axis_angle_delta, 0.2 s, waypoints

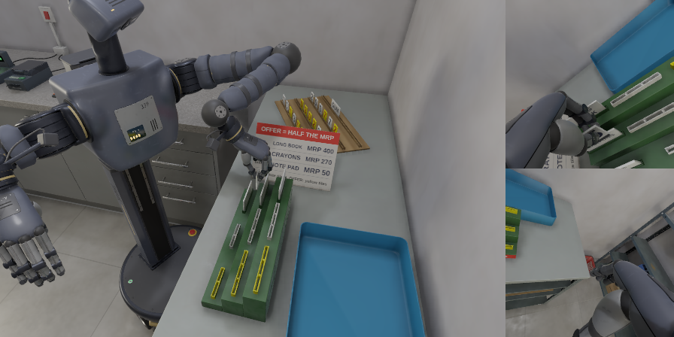R 370 -360 1155, 0 0 -100, 98 -17 0, 96, tips 15 -12 123, 21 106 124, 4 106 125, -13 107 122, -28 104 102. L 443 152 1039, 3 3 -100, -86 -52 -5, 0, tips 15 -41 124, 24 -55 125, 6 -55 125, -10 -42 56, -22 -42 51. Base. Camera 884 -344 1641, -51 55 -66, 74 67 -1

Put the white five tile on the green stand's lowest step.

right position: 0.0 0.0 0.0; rotation: 0.98 0.12 0.14 0.1; thumb: 0.0 0.0 0.0
left position: 0.7 -5.3 -1.6; rotation: -0.29 -0.31 -0.91 1.7; thumb: 0.2 -1.5 -0.5; index: -0.2 0.7 -0.3; middle: 0.0 0.7 -0.4; ring: -0.1 0.0 0.0; little: 0.0 0.0 0.0
base: 0.0 0.0 0.0
